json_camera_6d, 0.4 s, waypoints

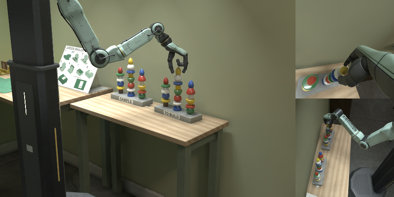R 169 -156 2189, 0 96 28, 100 -2 7, 26, tips 20 25 149, 20 87 150, 8 52 89, -13 49 80. Camera 738, 0 -96 -28
{"arm": {"position": [0.169, -0.156, 2.189], "rotation": [-0.069, -0.278, 0.958, 0.998, -0.019, 0.066], "gripper": 0.026, "thumb": [0.020, 0.025, 0.149], "index": [0.020, 0.087, 0.150], "middle": [0.008, 0.052, 0.089], "ring": [-0.013, 0.049, 0.080]}}

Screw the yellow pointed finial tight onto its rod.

{"arm": {"position": [0.170, -0.156, 2.189], "rotation": [-0.607, -0.226, 0.762, 0.795, -0.176, 0.580], "gripper": 0.025, "thumb": [0.020, 0.025, 0.149], "index": [0.020, 0.087, 0.149], "middle": [0.008, 0.053, 0.089], "ring": [-0.013, 0.049, 0.079]}}
